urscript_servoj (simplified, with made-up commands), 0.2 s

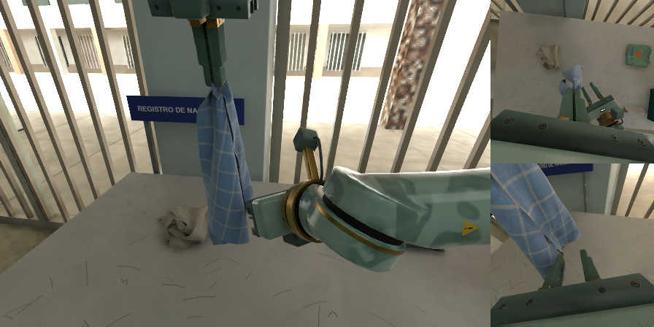R joints 125 26 -98 123 -154 73 62, 552 28 212, 72 45 -53, 53 -85 1, 31. L joints 154 18 -97 70 159 -126 90, 550 100 420, 34 0 -94, -13 -99 -5, 2. Torso joints 187. Base. Head 8 26. Camera 228 13 450, 89 13 -44, 14 -99 0
right: servoj([2.1852, 0.4541, -1.7049, 2.1432, -2.6818, 1.2814, 1.0764])
right: rq_move(184)
left: servoj([2.6867, 0.3074, -1.6850, 1.2269, 2.7768, -2.2038, 1.5736])
left: rq_move(250)
set_torso([0.187])
set_base([0.000, 0.000, 0.0000])
set_head([0.1403, 0.4543])

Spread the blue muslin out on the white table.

right: servoj([2.1808, 0.4342, -1.7046, 2.1313, -2.6902, 1.2876, 1.0814])
left: rq_move(255)
